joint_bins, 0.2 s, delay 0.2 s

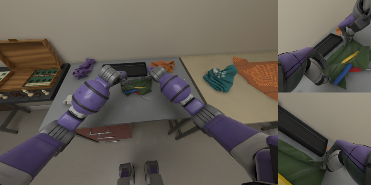R joints 55 20 -39 81 5 -56 40, 631 -124 832, 21 0 -98, 98 0 21, 0, tips 14 39 125, 22 49 125, 4 50 125, -13 47 122. L joints 52 20 -41 102 13 -78 36, 539 56 876, 4 -2 -100, -99 16 -5, 24, tips 15 -27 124, 23 -66 125, 7 -66 125, -10 -40 66. Torso joints 465. Base. Head -5 55. Camera 142 -6 1342, 57 -5 -82, -9 -100 0

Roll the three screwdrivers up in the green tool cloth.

128 128 128 128 128 128 128 0 128 128 128 128 128 128 128 128 128 128 128 128 123 120 127 127 113 118 145 63 128 128 128 128 128 128 128 128 128 128 128 128 128 128 128 128 128 128
